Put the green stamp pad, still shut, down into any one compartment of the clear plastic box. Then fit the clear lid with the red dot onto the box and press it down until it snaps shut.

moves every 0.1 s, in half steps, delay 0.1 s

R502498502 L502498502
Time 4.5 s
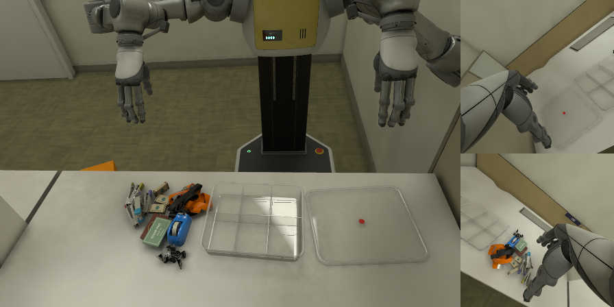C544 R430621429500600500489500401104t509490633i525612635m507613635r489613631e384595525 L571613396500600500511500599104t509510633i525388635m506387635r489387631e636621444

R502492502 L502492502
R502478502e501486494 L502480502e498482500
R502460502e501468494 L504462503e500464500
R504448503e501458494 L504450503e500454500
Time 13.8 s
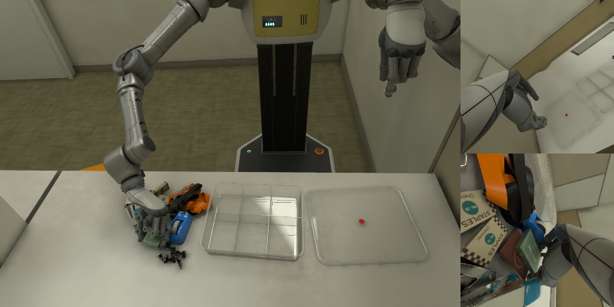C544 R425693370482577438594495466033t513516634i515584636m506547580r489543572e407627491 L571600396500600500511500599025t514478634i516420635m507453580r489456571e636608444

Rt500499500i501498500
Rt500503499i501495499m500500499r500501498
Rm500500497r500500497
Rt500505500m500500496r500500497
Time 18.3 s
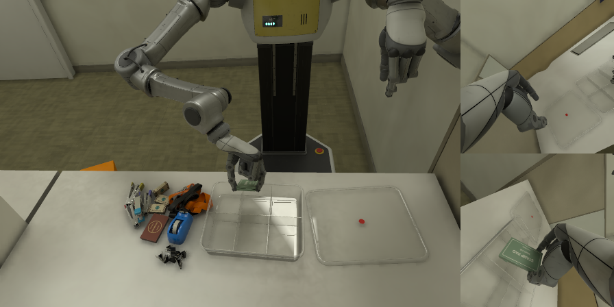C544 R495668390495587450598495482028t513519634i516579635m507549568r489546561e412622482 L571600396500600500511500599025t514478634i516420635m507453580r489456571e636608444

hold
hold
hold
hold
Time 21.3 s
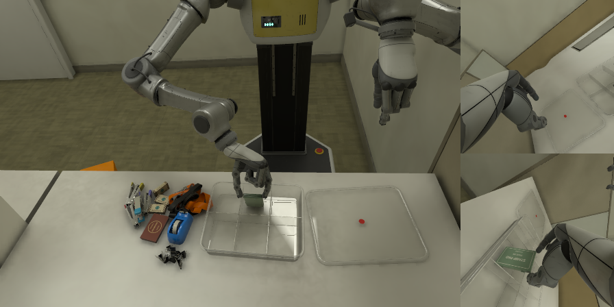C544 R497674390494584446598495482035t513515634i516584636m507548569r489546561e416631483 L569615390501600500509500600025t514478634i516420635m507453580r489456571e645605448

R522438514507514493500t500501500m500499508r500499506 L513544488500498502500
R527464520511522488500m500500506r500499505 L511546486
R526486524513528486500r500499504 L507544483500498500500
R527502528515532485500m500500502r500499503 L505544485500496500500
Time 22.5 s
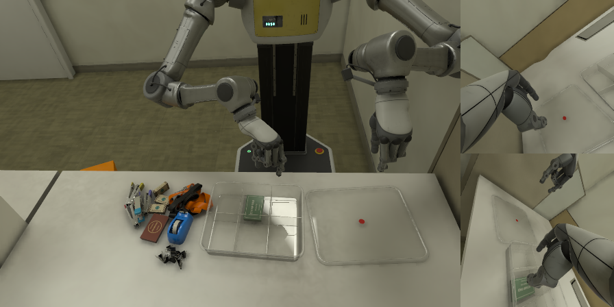C544 R509667405498596473568481429036t513515634i516587636m507547580r489543571e427648488 L570641381500600500504500600025t514478634i516420635m507453580r489456571e643619451

R521506529513532484500 L498540487500496500500e487530506
R521508529515532485500 L498540487e484532507
R521508529515532485500 L498540487498498502500
R520508531513532484500 L498540487
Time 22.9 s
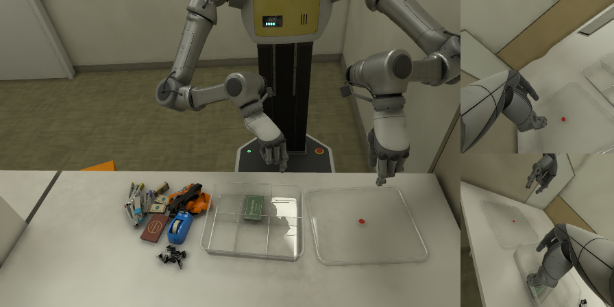C544 R514669411505598483547483414036t513515634i516587636m507547580r489543571e434656491 L570650378500600500502500600025t514478634i516420635m507453580r489456571e641624452

R520508531513532484500 L498540487498498500500
R520506531513532484500 L498540487
R521508529515530485500 L496542487498498500500
R521508529513530484500 L498542487500496500500
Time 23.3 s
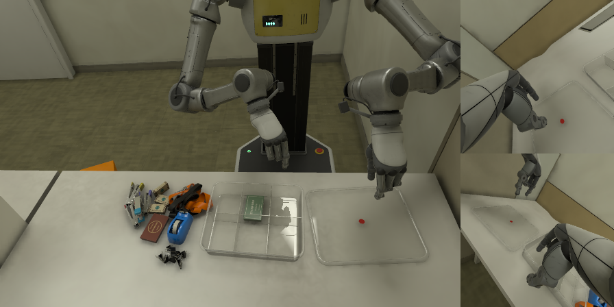C544 R519670418513599491524488404036t513515634i516587636m507547580r489543571e443664495 L570659375500600500501500600025t514478634i516420635m507453580r489456571e639628454

R520508531513532484500 L499538485
R520506531513532484500 L499538485
R520508531515532485500 L496540487498498500500
R518508530515532485500 L498540487
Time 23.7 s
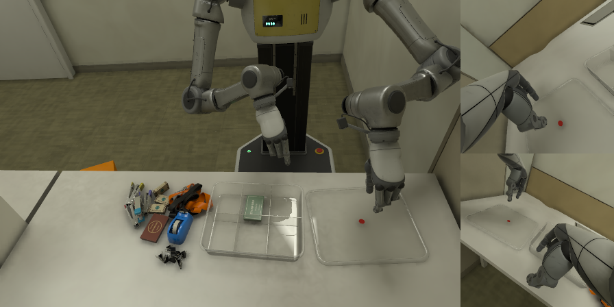C544 R523672423524597496501496400036t513515634i516587636m507547580r489543571e453670500 L570667371500600500500500600025t514478634i516420635m507453580r489456571e637632454

R520510531515532485500e545522519 L498542489498498500500
R520508531513530484500e530514512 L498540489
R520508531513530484500e517508507 L498540491498498502500
R518508532516532483500e509504504 L498540491
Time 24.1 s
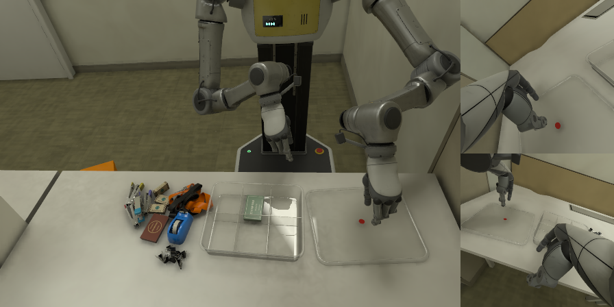C544 R528674430534594500479507402036t513515634i516587636m507547580r489543571e462675504 L569676369500600500498500600025t514478634i516420635m507453580r489456571e634636455

R518508532515532485500e510502502 L498542491500498500500
R518508532515532485500e509504504 L499544496
R517508528513528484500e511504504 L500540500
R513504519508518489500e506502501 L500524502
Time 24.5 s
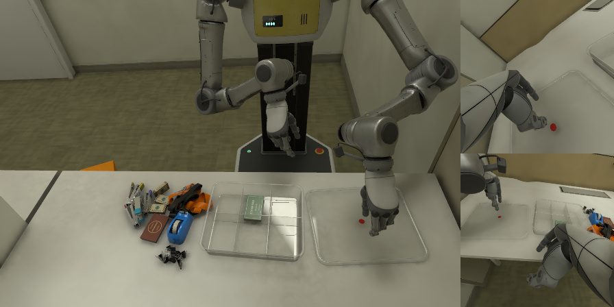C544 R532676436545589500459521411036t513515634i516587636m507547580r489543571e464676506 L569685367500600500497500600025t514478634i516420635m507453580r489456571e631639456

R504500509
L498498502
R498500502
hold
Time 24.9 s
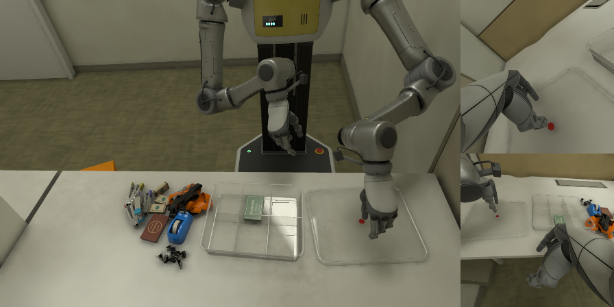C544 R534676437548588500455524414036t513515634i516587636m507547580r489543571e465676506 L569688367500600500497500600025t514478634i516420635m507453580r489456571e631641457

hold
L498496502
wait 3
L498496502e489510504
Le470538517
Le452560527
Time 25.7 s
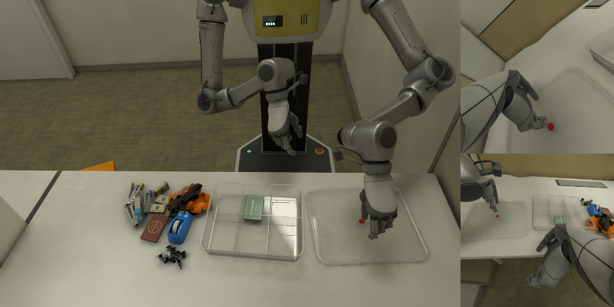C544 R534676437548588500455524414036t513515634i516587636m507547580r489543571e465676506 L569687367500600500497500600025t514478634i516420635m507453580r489456571e630641457

Le438568533
Le430564533
Le424556532
Le420548531
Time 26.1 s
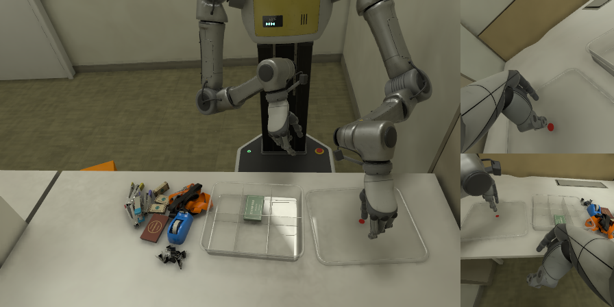C544 R534676437548588500455524414036t513515634i516587636m507547580r489543571e465676506 L569687367499600500497500600025t514478634i516420635m507453580r489456571e619654463

Le424538526
L499500504
hold
hold
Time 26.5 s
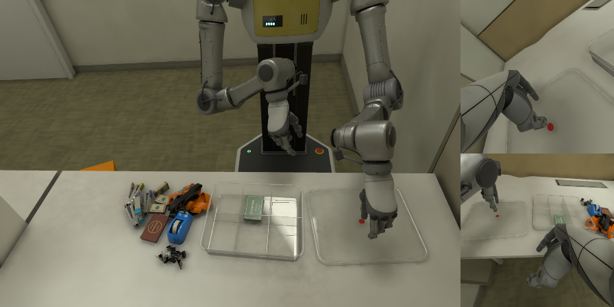C544 R533677437548588500455524414036t513515634i516587636m507547580r489543571e465676506 L569687367499600500497500600025t514478634i516420635m507453580r489456571e606661468

hold
hold
Rt500501500i500497500 L500518500498500500500
Rt500503500i500495500 L500536498
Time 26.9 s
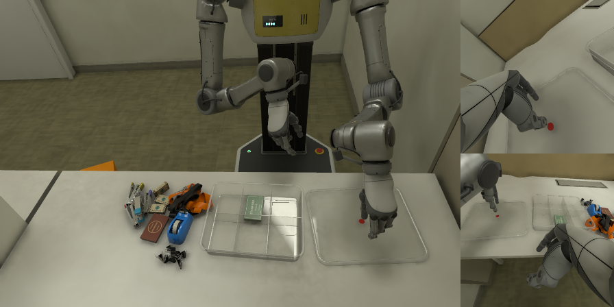C544 R534676437548588500455524414036t513515634i516587636m507547580r489543571e465676506 L569687367500600500497500600025t514478634i516420635m507453580r489456571e606661468

L500536500
Rt500503500 L500520502
Rt500503500 L500512510
Rt500499500i500498500 L502512521
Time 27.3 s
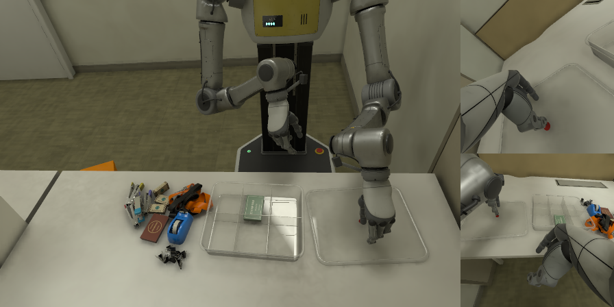C544 R534676437548588500455524414031t513517634i516582636m507547580r489543571e465676506 L569693366500600499497501600025t514478634i516420635m507453581r489456571e606662469

Rt500505499i501492499m500500499r500500499 L504512540498502500500t500501500
Rt500501500i500499500m500500501r500500501 L508510561498504500500t499505500
Rt500501500i500502500m500500501r500500501 L510510573t499507501
Rm500500501 L511510576500504500500t499508501i501501500
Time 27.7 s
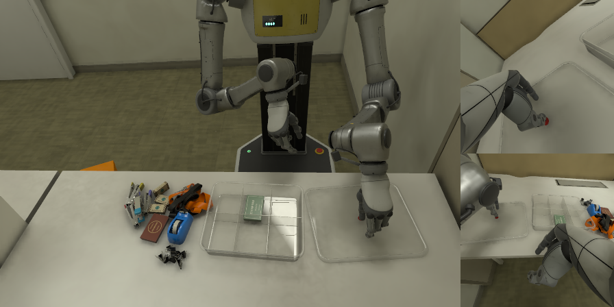C544 R533677437548588500455524414025t514521634i517578635m507547579r489543571e465676506 L570693373500600498499502600020t515472633i516420635m507453581r489456571e608666475

L509508575502506498500t499508501
L509508575502506498500t498509501
Rr500500499 L510508573500506500500
L510508573500504500500t499508501
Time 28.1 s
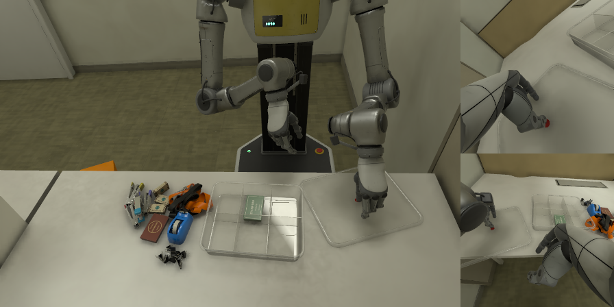C544 R533676437548588500455524414028t514520634i517582635m507547580r489543572e465676506 L572693387500600499502501600023t514476633i517420635m507453581r489456571e613672486

L510508573502504498500t500501501i500502500m500500499
L509510569502504498500t500495500i500507499m500500497r500500498
L509510559500504500500t500491499i501511498m500500496r500500497
L507510546500504500500t500495499r500500497
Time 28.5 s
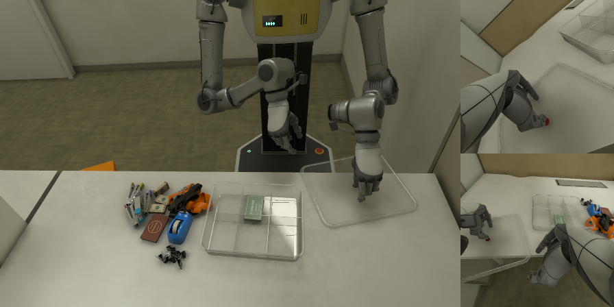C544 R533676437548588500455524414028t514520634i517582635m507547580r489543571e465676506 L573693401500600498505502600019t515472633i517421635m507453579r489456571e617676496

L502508529t499502501i501505500m500500497r500500497
Lt498507502i500500501m500500497r500500497
L499508506t498509502i500498501m500500497r500500497
Li499497500m500499498r500499498
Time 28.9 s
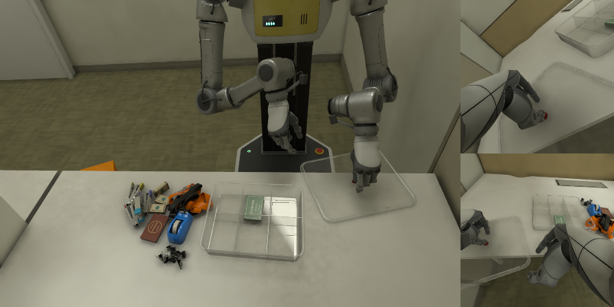C544 R534676437548588500455524414028t514520634i517582635m507547580r489543571e465676506 L574693407500600497506503600009t516465632i517427635m507453575r489456566e619678501

L501508506t498510502m500499500r500499500
L502508513i499496501m500500502r500500502
L502508519m500500503r500500503
L503508525
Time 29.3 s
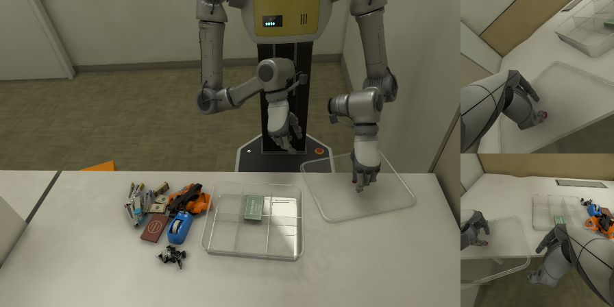C544 R533676437548588500455524414028t514520634i517582635m507547580r489543571e465676506 L574693407500600498507502600013t516467633i516424635m507453574r489456566e619678502

L503510525t498508501m500500502r500500502
Li500501500m500500502
hold
Lt499507501r500500501
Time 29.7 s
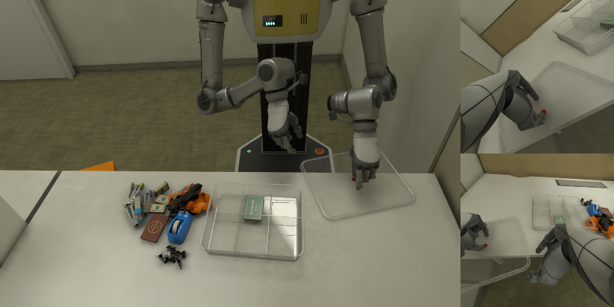C544 R533676437548588500455524414028t514520634i517582635m507547580r489543571e465676506 L575693411500600498507502600017t515470633i516421636m507453577r489456568e619679505

Lm500500501
L501508506
L502508513
L503508517m500500501
L502508521
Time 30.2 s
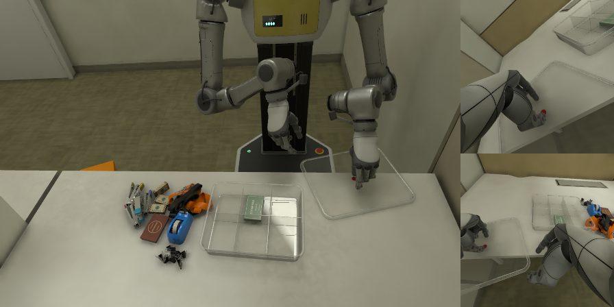C544 R533676437548588500455524414028t514520634i517582635m507547580r489543571e465676506 L575693411500600498506502600018t515471633i516420636m507453578r489456569e619679505

L502510519
L501510515
hold
hold
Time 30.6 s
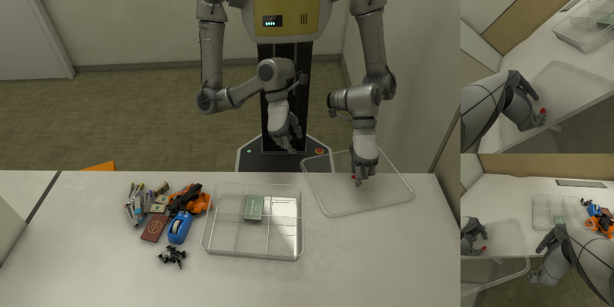C544 R533676437548588500455524414028t514520634i517582635m507547580r489543571e465676506 L575693414500600498506502600019t515472633i516420636m507453579r489456569e620679507

hold
R506522499e477492493 L499510504
R511546498e468492498
R511560496e478500508
R513558496e493506517
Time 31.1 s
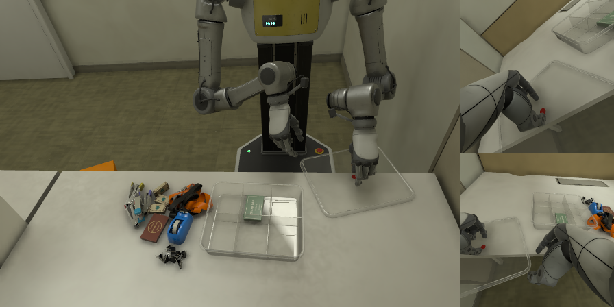C544 R535681437548588500455524414028t514520634i517582635m507547580r489543571e462675505 L575693414500600498506502600019t515472633i516420636m507453579r489456569e620679507

R511548498e497506516 L499508504
R506538501
R504532503
R504526503
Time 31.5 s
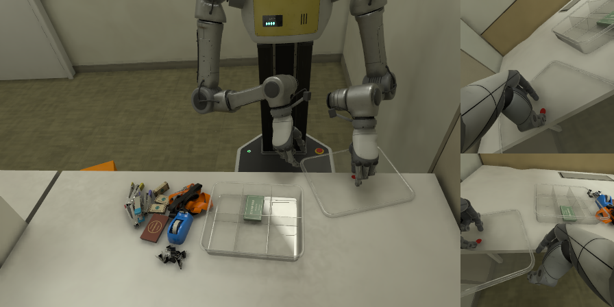C544 R537691436548588500455524414028t514520634i517582635m507547580r489543571e461677509 L575693414500600498506502600019t515472633i516421636m507453579r489456569e620679507

R506514501 L500508502
R510504502
hold
hold
